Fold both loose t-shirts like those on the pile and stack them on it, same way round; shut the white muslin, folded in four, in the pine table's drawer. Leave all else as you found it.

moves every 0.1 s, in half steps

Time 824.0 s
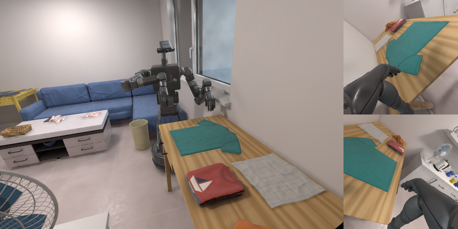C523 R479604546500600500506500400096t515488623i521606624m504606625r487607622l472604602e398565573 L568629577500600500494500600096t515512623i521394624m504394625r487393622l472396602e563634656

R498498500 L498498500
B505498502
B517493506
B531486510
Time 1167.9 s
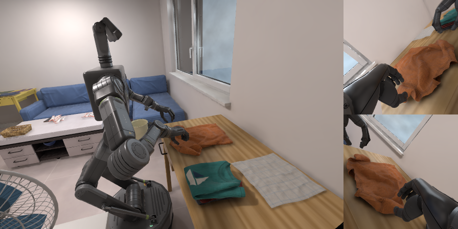C523 R502628447525594521572467562028t515525624i521568625m504568625r488568621l473570609e461576345 L484627520532595493408532520027t515474624i521432625m504432625r487431622l473429609e390585584

R542466499493492507500 L537466518502508510500
R547466501493494507500 L542466520502508512500
R547466501493494509500 L544466519502508512500
R538472500493494507500 L535472515501506508500
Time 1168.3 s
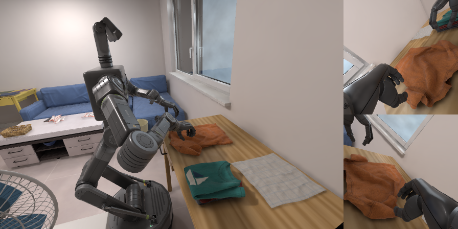C523 R511621447519597518570474567028t515525624i521568625m504568625r488568621l473570609e468570345 L492621524524597493407525526027t515474624i521432625m504432625r487431622l473429609e400580588

R520482501 L519484507
hold
hold
hold
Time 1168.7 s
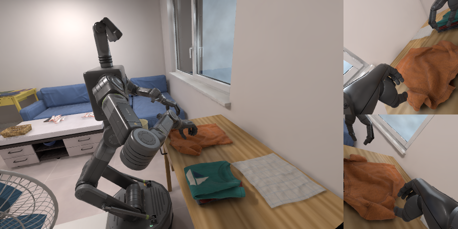C523 R512620447518597517570476568028t515525624i521568625m504568625r488568621l473570609e470569346 L493620524523597493407524527027t515474624i521432625m504432625r487431622l473429609e403579589

B501500500
L500498500 B509500500
B523500500
B536500501
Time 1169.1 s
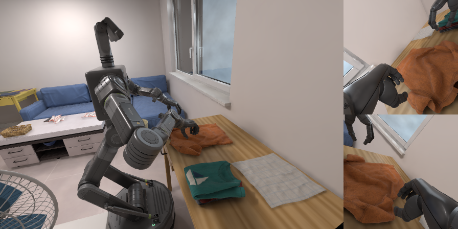C523 R517619448519597517569475568028t515525624i521568625m504568625r488568621l473570609e475569347 L498619525524597493407525527027t515474624i521432625m504432625r487431622l473429609e407579590

R515504504500500502500 L515504504500500502500 B539501501
L508502501 B533501501
R496498499 L496498499 B518500500
hold
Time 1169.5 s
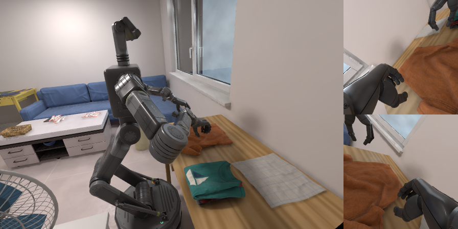C523 R532621452517597517570476568028t515525624i521568625m504568625r488568621l473570609e488569350 L513620529522597493407524527027t515474624i521432625m504432625r487431622l473429609e420579594

hold
hold
hold
hold
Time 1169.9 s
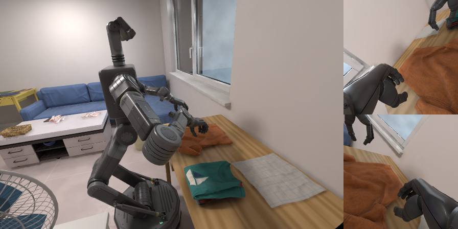C523 R529620451518597517569475568028t515525624i521568625m504568625r488568621l473570609e487569350 L510619528524597494407524527027t515474624i521432625m504432625r487431622l473429609e419579593

hold
hold
hold
hold
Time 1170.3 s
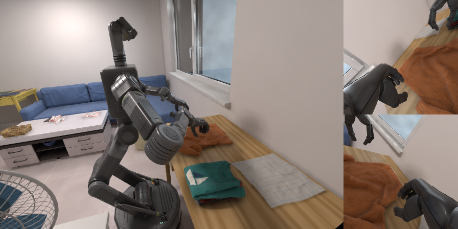C523 R530620452518597517569475568028t515525624i521568625m504568625r488568621l473570609e487569350 L511620529523597493407524527027t515474624i521432625m504432625r487431622l473429609e420579593

hold
R508498499500496500500t500499500i500502500m500502500r500502500l500502500 L502496488500504500500t500502500i500498500m500498500r500498500l500498500
R518498497498492502500t500494500i500506500m500506500r500506500l500506500 L506492473500510502500t500507500i500493500m500493500r500493500l500493500
R524496496498490502500 L508490462500514502500i500493500
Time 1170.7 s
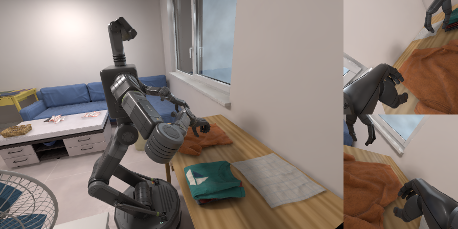C523 R531620451516597517567476570034t515522624i521571625m504572625r488572621l473574609e488567350 L511619525523597493408524531035t515478624i521428625m504428625r487427622l473425609e422580593

R524496498498488502500 L507490458501516504500
R526496498498488502500 L507488454501516504500
R528494498498488502500 L507486452501518504500
R530494497498486502500 L506486450502518502500
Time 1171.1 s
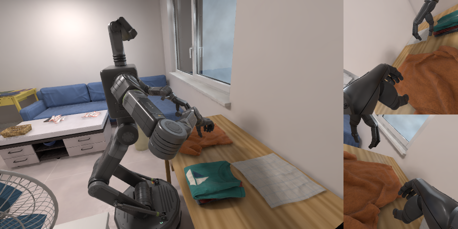C523 R537619451513598517561478576039t515520624i521574625m504574625r488574621l473576609e491564350 L512616516519598491412521542041t515481624i521425625m504425625r487425622l473423609e429583590

R532494499498484502500 L506488446502520502500
R536494500496484501500 L507488442501522504500
R536494500496484501500 L507488440501524504500
R535494502496484503500 L507488440501524504500
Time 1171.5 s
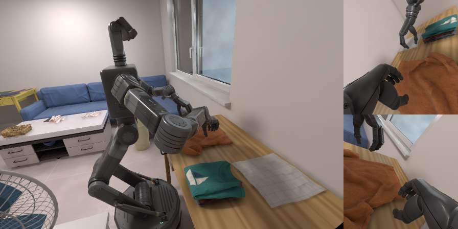C523 R544618451511598516552481583039t515520624i521574625m504574625r488574621l473576609e495561352 L513614504515598489419519555041t515481624i521425625m504425625r487424622l473423609e439586586

R537492504496482503500 L506488436503524504500
R537492506496482503500 L506488436503526504500
R539492506496482503500 L506490436503526504500
R537494506496482501500 L506492436503526504500
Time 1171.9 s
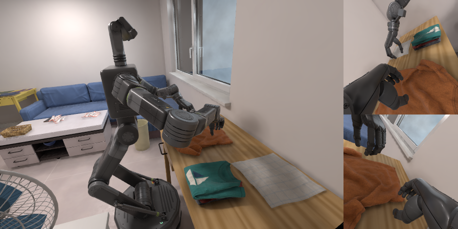C523 R552617452507599515542484589039t515520624i521574625m504574625r488574621l473576609e500559356 L515613491511599489430515570041t515481624i521425625m504425625r487424622l473423609e452587579

R537494506496482501500 L506494436503526504500
R538492508496482501500 L504496435502528502500
R538492510496482501500 L504498435502528502500
R536492512496482501500 L502498439502526502500
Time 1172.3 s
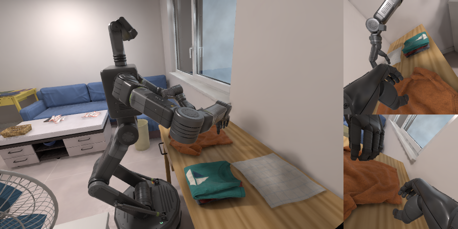C523 R560616453504599513530487594039t515520624i521574625m504574625r488574621l473576609e506559362 L516612477507599490445512582041t515481624i521425625m504425625r487424622l473423609e463587570

R537492514496482501500e530500538 L502498439502526502500
R535494515496482501500 L503498441504526501500
R535494515496482501500 L501498441504528501500
R533494515496484501500 L501498443502526502500
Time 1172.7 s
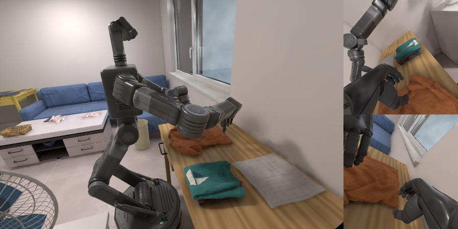C523 R568615456501599511518489598039t515520624i521574625m504574625r488574621l473576609e512560370 L517612465504600492461509592041t515481624i521425625m504425625r487424622l473423609e473586560

R531492517496486501500 L499498445502526502500
R531492517496486499500 L498498448502524502500
R529492518496486499500 L498498450504524499500
R527494518496486501500 L499502454504522499500
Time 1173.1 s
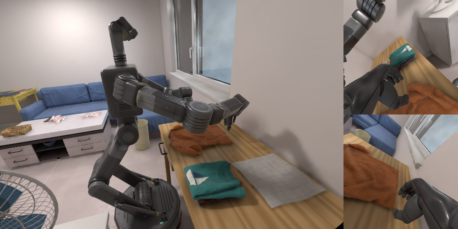C523 R574614459500600508508492599039t515520624i521574625m504574625r488574621l473576609e517560379 L517613454501600494478506597041t515481624i521425625m504425625r487424622l473423609e481584551

R527494518496488501500 L499500458502522500500
R525494516496488499500 L498500460502520502500
R523494517498490498500 L498500462502518500500
R519496515498490498500 L499500468502516500500
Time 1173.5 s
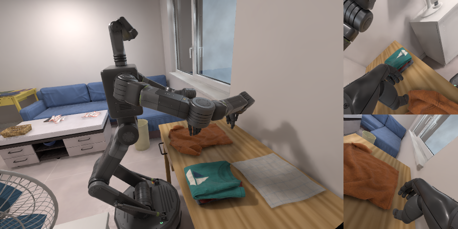C523 R580614462500600506500494600039t515520624i521574625m504574625r488574621l473576609e521560389 L517613445500600496491504600041t515481624i521425625m504425625r487424622l473423609e485582542

R516496512498492500500 L498500472502514500500
R508496509 L497498484
hold
hold
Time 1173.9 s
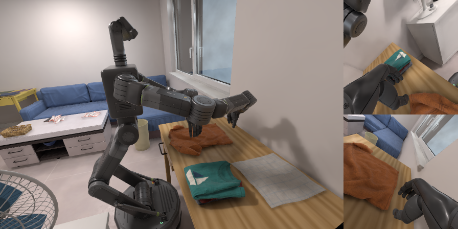C523 R581614463499600506497494600039t515520624i521574625m504574625r488574621l473576609e522560394 L517613442500600497496503600041t515481624i521425625m504425625r487424622l473423609e487581537

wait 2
R498498500
hold
L498500502
hold
L496498503
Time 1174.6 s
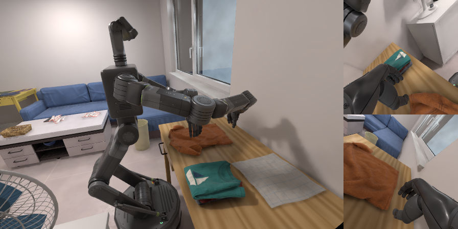C523 R581614463499600506497494600039t515520624i521574625m504574625r488574621l473576609e522560394 L517614443500600497496503600041t515481624i521425625m504425625r487424622l473423609e487581537

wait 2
L498498502
R498502500e500510502 L498504502
R498516500e495544507 L498516502e500522498
R496536503e492580513 L498534502500502500500e497546494
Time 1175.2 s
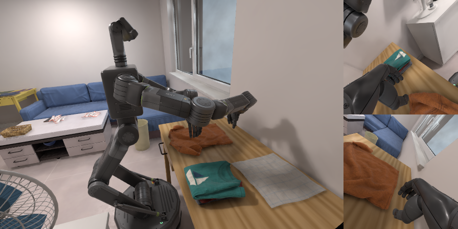C523 R581615463499600506497494600039t515520624i521574625m504574625r488574621l473576609e522563394 L517615443500600497496503600041t515481624i521425625m504425625r487424622l473423609e487583538

R496550503e493594517 L498548500e495562493
R498554502e493590517 L498552500e495566493
R498544500e496576513 L498544500e499558496
R498538502e499566508 L496538501e502552498
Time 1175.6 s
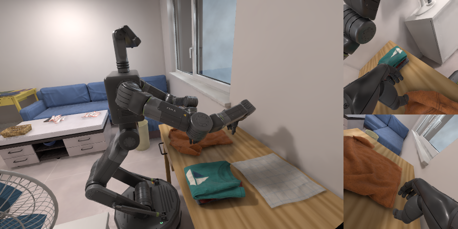C523 R581626463499600506497494600039t515520624i521574625m504574625r488574621l473576609e520581397 L517626443499600497497503600041t515481624i521425625m504425625r487424622l473423609e486595536

R498534500e499566508 L498536502e504552497
R496532503e500568510 L498532502e506552497
R498518502e502562510 L498520500e510544496
R498502502e501536508 Le508524497
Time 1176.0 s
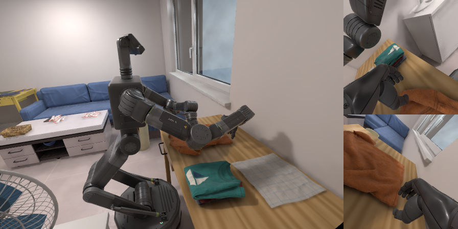C523 R581633463499600506497494600039t515520624i521574625m504574625r488574621l473576609e520595398 L517632443500600497497503600041t515481624i521425625m504425625r487424622l473423609e487606536

Re501510506
hold
L496500503
hold
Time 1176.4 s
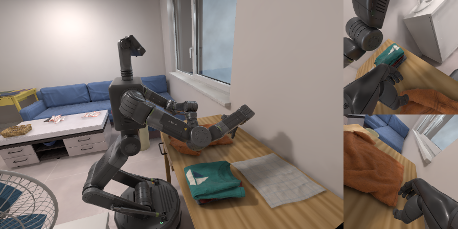C523 R581632463499600506497494600039t515520624i521574625m504574625r488574621l473576609e520596399 L517632443500600497497503600041t515481624i521425625m504425625r487424622l473423609e487606536

hold
R498504502500498498500 L498504500500502500500
R496508503500496498500 L496510501502506500500
R496514503498494500500 L496514501504508499500
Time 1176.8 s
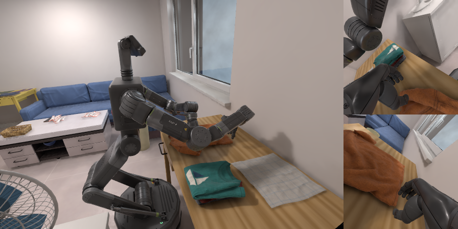C523 R581633463500600505496495600039t515520624i521574625m504574625r488574621l473576609e520596399 L517633443500600497499503600041t515481624i521425625m504425625r487424622l473423609e487606535

R496516503 L496516501504508499500
R499518504500494500500 L496518501504510499500
R497520505 L494520501504510499500
R497520505500494500500 L496520501504510499500
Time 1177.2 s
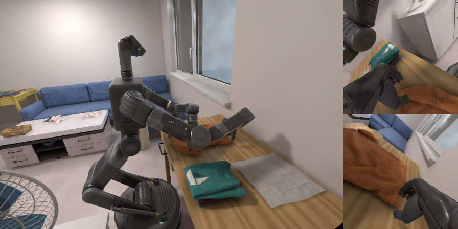C523 R581637464499600505492495600039t515520624i521574625m504574625r488574621l473576609e520597401 L517637443500600500505500600041t515481624i521425625m504425625r487424622l473423609e487606534

R498520502 L496520501502508500500
R498520502500496498500 L496520503502506500500
R498520502 L496522503
R496520503 L498520500500502500500
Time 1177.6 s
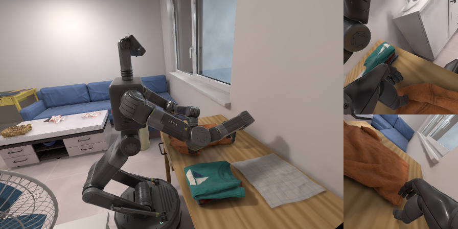C523 R581642464500600505489495599039t515520624i521574625m504574625r488574621l473576609e520598403 L516642443500600502510498600041t515481624i521425625m504425625r487424622l473423609e487607533

R498518500 L498520500
R498518500 L498516500
R498516500 L498516502
R498514502 L498514502
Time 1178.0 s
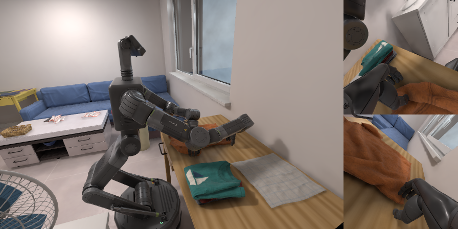C523 R581646464500600505489495599039t515520624i521574625m504574625r488574621l473576609e519599403 L516646443500600502510498599041t515481624i521425625m504425625r487424622l473423609e486609533

R498512500 L498514502
R498510500 L498510502
R498508500 L498508500
hold
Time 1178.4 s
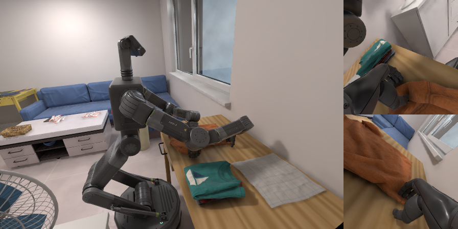C523 R581648464500600505489495599040t515519624i521574625m504574625r488574621l473576609e519600404 L516649443500600502510498599041t515481624i521425625m504425625r487424622l473423609e485610533

L498500500t500500501
hold
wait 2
R497504505t500505500i500495500m500496500r500496500l500495500 L499502504t500495500i500505500m500504500r500505500l500506500
R497504507 L499502506t500494500
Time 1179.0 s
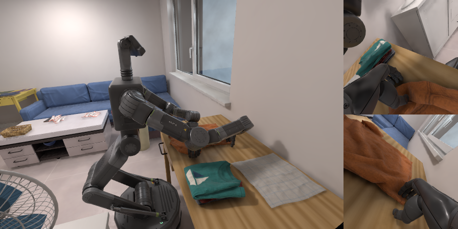C523 R581649464500600505489495599039t515519624i521573625m504573625r488574621l473576609e519600404 L516649443500600502510498599040t515481625i521426625m504426625r487425622l473424609e485610533

R495504509i500495500m500496500r500496500l500495500 L499502508i500505500m500504500r500506500
R495506509t500506500i500494500m500496500r500496500l500495500 L499504508t500494500i500505500m500504500r500506500l500505500
R496506511i500495500m500496500r500496500l500495500 L499504508t500494499i500505500m500504500r500506500l500505500
Rt500506500i500494500m500496501r500496500l500495500 L499504508t500494499i500505500m500504500r500506500l500505500
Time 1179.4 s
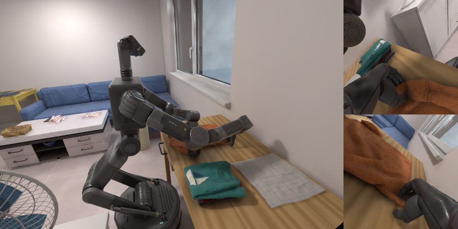C523 R581648465500600505489496599032t515520625i521566626m504568625r488568621l472568609e519600405 L516649444500600502510498599029t515476625i521433625m504431625r487433622l472431609e485610534

R497506509t500507500i500494500m500496501r500496500l500495500 L499504508i500505500m500504500r500506500l500505500
R497506509t500508499i500494500m500495500r500496500l500495500 L499504508t500496500i500505500m500504500r500506500l500505500
R496506511t500508500i500494500m500494500r500496500l500495500 L499504508t500496500i500506500m500504500r500506500l500505500
R496506511t500509499i500494499m500494499r500496500l500495500 L500504510t500496500i500506499m500504500r500506500l500505500
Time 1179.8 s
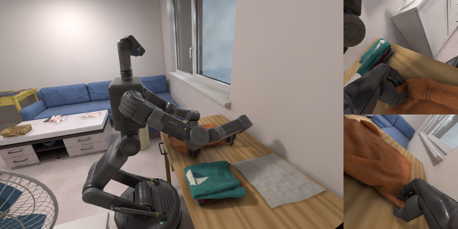C523 R581648467500600505489496599023t515523625i521559626m504562625r488563621l472562609e519600406 L516649445500600502510498599020t515472624i521438626m504436625r487440622l472437609e484610535

R495506509i500494500m500495500r500496500l500495500 L500504510t500496500i500506499m500504500r500506500l500505500
R495508509t500509499i500494500m500495500r500496500l500495500 L500504510t500496500i500505500m500504500r500506500l500505500
R495508509t500508499i500495500m500495500r500496500l500495500 L500504510t500497500m500504500r500506500l500505500
R495508509t500508500i500494499m500495500r500496500l500495500 L499506508t500497500i500504500m500504500r500506499l500505500
